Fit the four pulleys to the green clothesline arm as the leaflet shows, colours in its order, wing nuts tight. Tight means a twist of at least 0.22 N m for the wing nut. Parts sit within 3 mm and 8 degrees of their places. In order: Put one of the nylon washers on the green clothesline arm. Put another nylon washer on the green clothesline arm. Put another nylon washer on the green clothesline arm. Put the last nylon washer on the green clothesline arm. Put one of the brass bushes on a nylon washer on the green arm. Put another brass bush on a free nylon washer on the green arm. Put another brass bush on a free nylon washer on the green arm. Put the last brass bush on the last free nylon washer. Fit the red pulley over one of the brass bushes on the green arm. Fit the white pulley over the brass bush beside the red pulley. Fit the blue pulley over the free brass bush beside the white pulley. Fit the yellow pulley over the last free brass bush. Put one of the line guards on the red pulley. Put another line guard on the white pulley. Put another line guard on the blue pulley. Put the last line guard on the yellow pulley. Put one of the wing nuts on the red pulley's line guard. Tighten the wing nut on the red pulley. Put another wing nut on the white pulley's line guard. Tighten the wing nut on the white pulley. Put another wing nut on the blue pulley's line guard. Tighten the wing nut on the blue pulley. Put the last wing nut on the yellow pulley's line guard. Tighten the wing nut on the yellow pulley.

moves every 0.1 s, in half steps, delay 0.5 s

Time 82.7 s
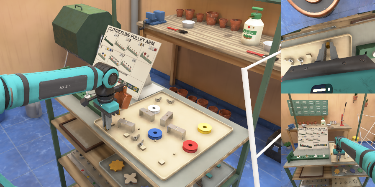C529 R473666463500600500434500575013

R449442594
R445446595
R445452598
R442460601
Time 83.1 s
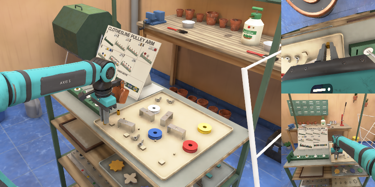C529 R468660472500600500434500575013

R442468604
R441476606
R442484604
R449494591
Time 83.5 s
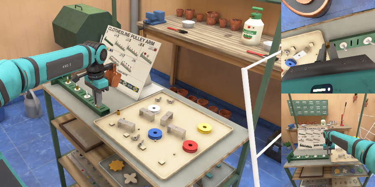C529 R459650489500600500434501575013

R458506575
R473518546
R486522522
R496516504
